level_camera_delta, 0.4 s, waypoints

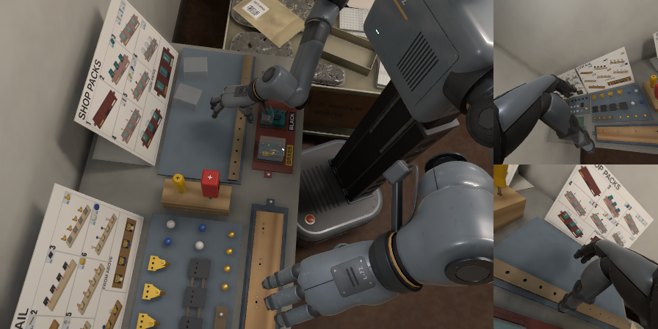R 15 1008 542, -2 100 0, -98 -2 21, 92, tips 17 -7 123, 29 101 125, 6 101 124, -13 40 66. L 120 540 43, 0 100 0, 94 0 34, 96, tips 17 13 122, 29 -106 123, 6 -107 125, -18 -107 121. Base. Camera 1097, 5 93 36, 100 -6 0

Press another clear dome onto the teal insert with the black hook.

R370503589500512501501t500500500i500500500m500500500r500500499 L500500500 B500500500
